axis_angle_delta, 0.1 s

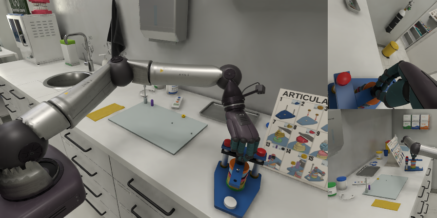R 495 -377 145, -1 0 -100, -60 -80 1, 5, tips 15 37 124, 24 57 126, 6 56 125, -10 40 66, -21 39 60. Base. Camera -4 -484 549, 68 56 -48, 63 -77 -1

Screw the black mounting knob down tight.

position: 0.0 0.0 0.1; rotation: -0.01 -0.40 -0.91 0.6; gripper: 0.6; thumb: 0.1 0.1 0.0; index: 0.0 0.2 0.0; middle: 0.1 0.3 0.1; ring: 0.0 0.0 0.0; little: 0.0 0.0 0.0
base: 0.0 0.0 0.0
